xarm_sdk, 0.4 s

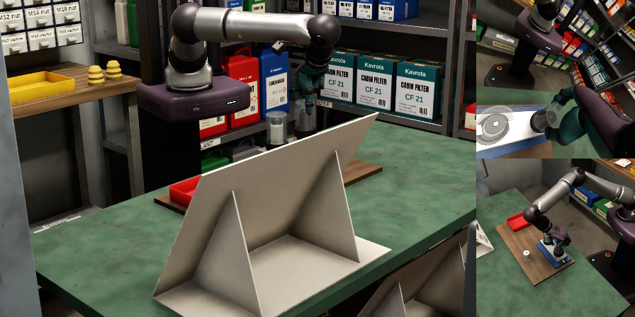R 541 76 144, 0 1 -100, -93 38 0, 44, tips 14 17 124, 24 76 125, 6 75 125, -10 42 56, -22 41 51. Base. Camera 1927 -962 629, -81 49 -34, 53 85 -3
arm.set_servo_cartesian([541.2, 75.8, 144.1, 179.7, 0.3, -112.0])
arm.set_gripper_position(385)
arm.move_thumb(14.4, 16.8, 124.2)
arm.move_index(24.5, 75.5, 125.3)
arm.move_middle(6.5, 75.1, 125.2)
arm.move_ring(-10.0, 42.5, 56.2)
arm.move_little(-21.8, 41.3, 51.1)
base.move(0.0, 0.0, 0.0)

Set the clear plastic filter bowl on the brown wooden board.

arm.set_servo_cartesian([540.1, 75.0, 146.3, 180.0, -0.1, -110.2])
arm.set_gripper_position(253)
arm.move_thumb(16.0, 38.3, 119.4)
arm.move_index(22.6, 63.8, 123.0)
arm.move_middle(6.1, 64.1, 122.0)
arm.move_ring(-10.3, 41.9, 56.2)
arm.move_little(-21.1, 40.5, 51.9)
base.move(0.1, 0.1, 0.0)
